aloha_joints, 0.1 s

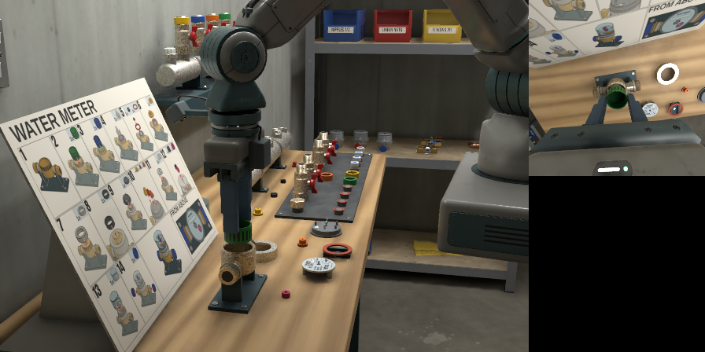R joints -55 40 -4 88 3 52 45, 411 451 108, 0 -1 -100, 8 -100 1, 38. Torso joints 510. Camera 54 1193 401, 38 -89 -27, -92 -39 -1
[-0.960, 0.706, -0.074, 1.536, 0.057, 0.908, 0.790, 0.34, 0.510]

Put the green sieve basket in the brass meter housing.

[-0.960, 0.712, -0.073, 1.537, 0.057, 0.900, 0.789, 0.32, 0.510]
